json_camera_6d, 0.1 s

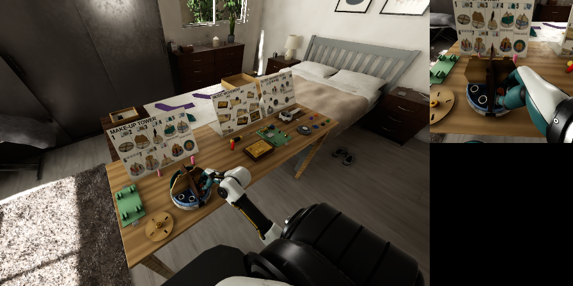R -63 202 717, -54 73 42, -34 -65 69, 4, tips 15 35 124, 16 63 125, 6 45 63, -10 43 56, -22 42 51. Base. Head -34 43. Camera 741, 0 -73 -68
{"arm": {"position": [-0.063, 0.202, 0.717], "rotation": [-0.773, -0.227, -0.592, -0.336, -0.646, 0.686], "gripper": 0.004, "thumb": [0.015, 0.035, 0.124], "index": [0.016, 0.063, 0.125], "middle": [0.006, 0.045, 0.063], "ring": [-0.010, 0.043, 0.056], "little": [-0.022, 0.042, 0.051]}, "base": [0.000, 0.000, 0.000], "head": [-0.600, 0.749]}

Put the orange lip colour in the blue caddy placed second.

{"arm": {"position": [-0.063, 0.206, 0.720], "rotation": [-0.774, -0.227, -0.592, -0.335, -0.646, 0.686], "gripper": 0.000, "thumb": [0.020, 0.068, 0.108], "index": [0.022, 0.030, 0.108], "middle": [0.006, 0.045, 0.063], "ring": [-0.010, 0.043, 0.056], "little": [-0.021, 0.041, 0.051]}, "base": [0.000, 0.000, 0.000], "head": [-0.600, 0.750]}
